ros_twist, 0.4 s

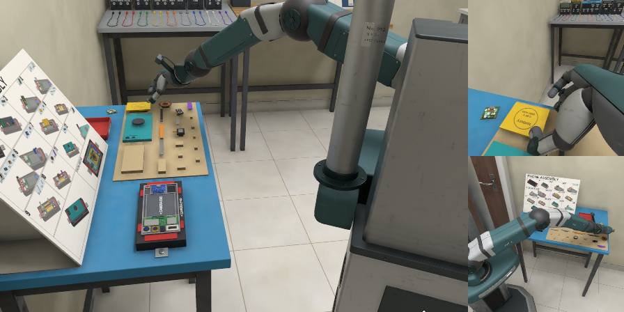R 335 778 45, -30 61 -73, 90 44 0, 36, tips 15 11 112, 15 82 113, 6 43 74. Base. Camera -661 171 542, 81 26 -53, 32 -95 3

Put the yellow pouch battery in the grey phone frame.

twist: {linear: {x: -0.020, y: 0.035, z: -0.023}, angular: {x: 0.00, y: 0.01, z: 0.05}}
gripper: {position: 0.037}
thumb: {thumb_x: 0.000, thumb_y: 0.000, thumb_z: 0.000}
index: {index_x: 0.000, index_y: 0.000, index_z: 0.000}
middle: {middle_x: 0.000, middle_y: 0.000, middle_z: 0.000}
cmd_vel: {linear: {x: 0.000, y: 0.000}, angular: {z: 0.000}}
